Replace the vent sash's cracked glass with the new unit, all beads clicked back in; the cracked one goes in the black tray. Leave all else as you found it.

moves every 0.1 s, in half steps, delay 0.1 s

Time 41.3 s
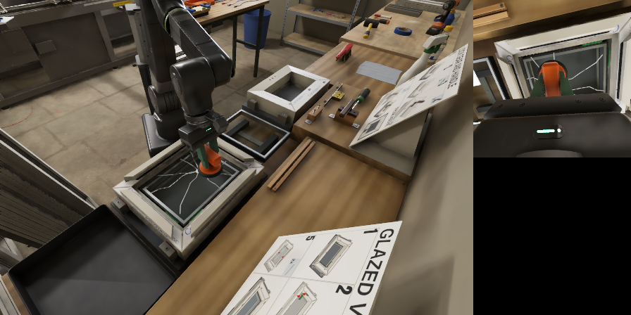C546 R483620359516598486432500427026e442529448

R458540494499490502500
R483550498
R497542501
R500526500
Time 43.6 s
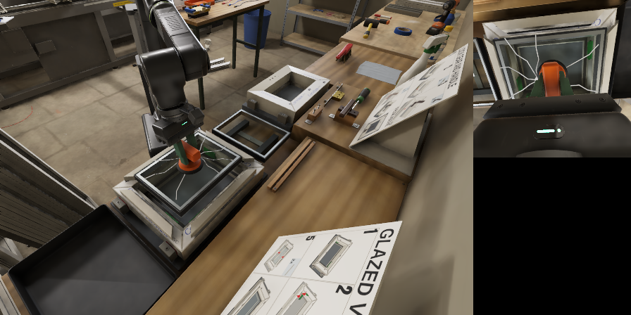C546 R473615358516598487438500422026e439528450

hold
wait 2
R496488500500502500500
R490484493500506500500
R481486479500516500500
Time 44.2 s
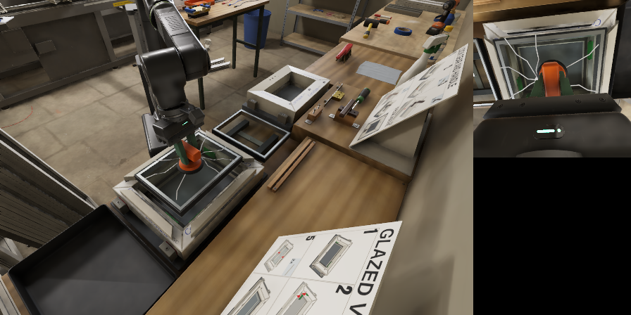C546 R473614358516598487437500422026e439528450

R472490466500524500500
R465492455500532500500
R459492448500536500500
R457492447498538499500
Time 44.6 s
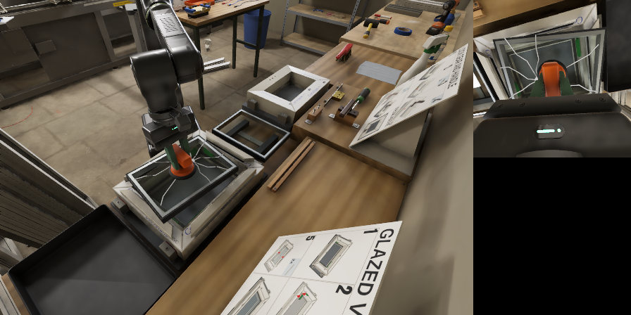C546 R467614351514598485425500434026e439529446

R457494447498538499500
R457492447500538500500
R459492448500538500500
R459492448500538500500
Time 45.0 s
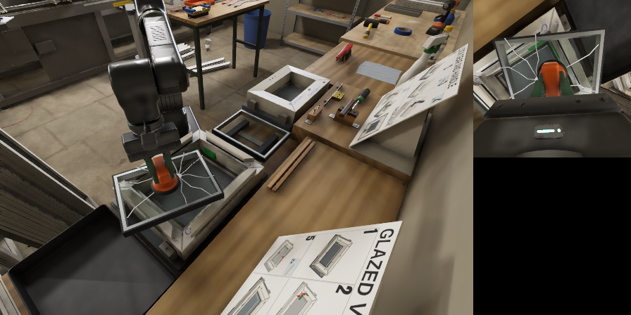C546 R459614340510598482411500455026e440531438

R459492448497538501500
R458492445497538501500
R459492448500536500500
R459492448500536500500
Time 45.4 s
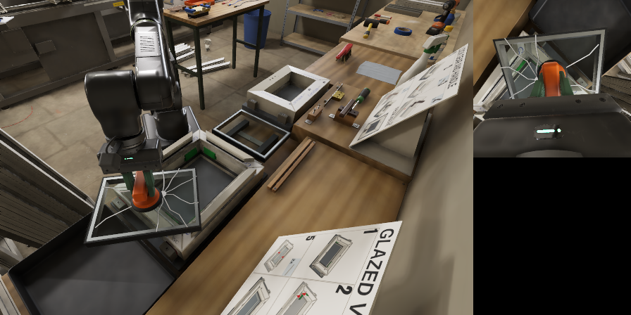C546 R450614327503598479401500486026e441534429

R459492448498538499500
R457492447498538499500
R458492450500538500500
R459492448500538500500
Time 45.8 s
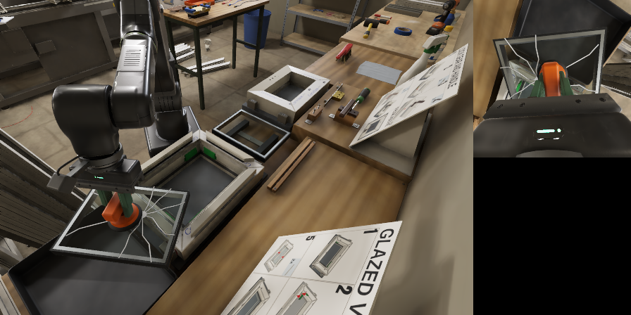C546 R440614315497598480401500515026e440538418

R459492448499538502500
R459492448497538501500
R462492451498536499500
R465496455498532499500
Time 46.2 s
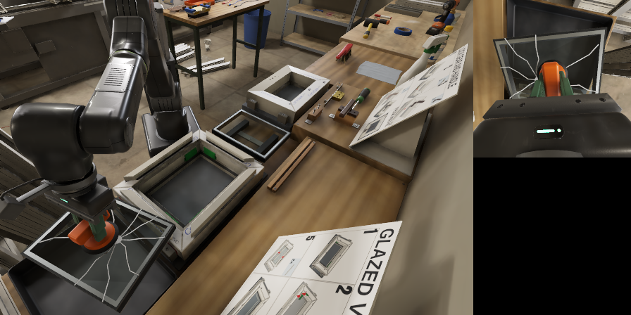C546 R432614304492598482408500539026e440545406

R470504462500528500500
R480526477499518502500
R488548487499510502500
R496566498500504500500
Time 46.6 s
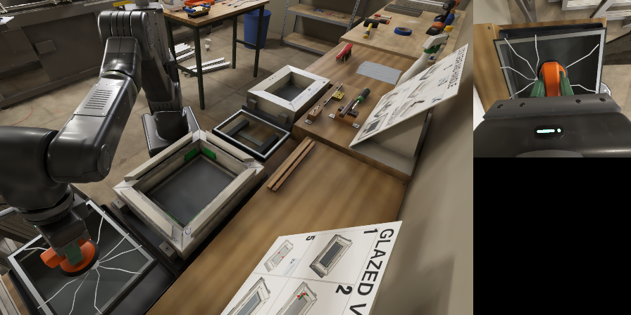C546 R425617294487598484420500561026e438552396

R501572503
R502558505
R502538505
R502520505
